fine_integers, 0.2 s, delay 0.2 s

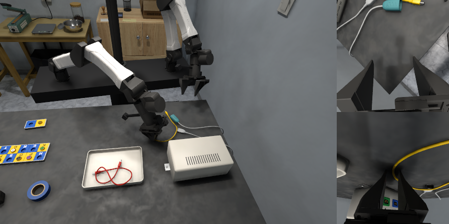R 512 88 14, 38 37 -85, -70 71 0, 22. L 324 315 79, 53 -12 -84, -74 -54 -39, 75. Camera 973 -33 657, -66 25 -71, 28 96 8
51215,8807,1359,-9867,24177,2824,2235,32435,31524,7876,-24947,14066,-8167,7500

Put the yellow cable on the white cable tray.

51273,8857,1356,-9838,24121,2849,1496,32440,31543,7864,-24953,14059,-8163,7500
